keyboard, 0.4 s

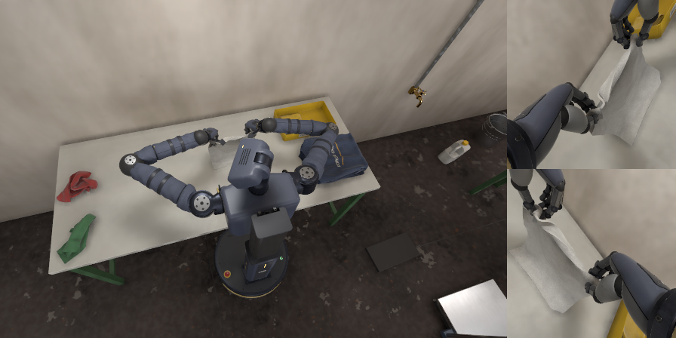R 36 1174 891, -3 100 4, -65 -5 76, 3, tips 16 42 122, 21 60 125, 4 59 124, -12 55 122, -28 57 109. L -158 1175 834, 2 100 5, -24 5 -97, 3, tips 16 -41 123, 21 -58 125, 4 -59 126, -13 -53 122, -28 -55 109. Base. Camera 2170, 4 87 50, 100 -5 0

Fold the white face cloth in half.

R> a13 f40 w44 x3 L> a12 f40 w45 x2
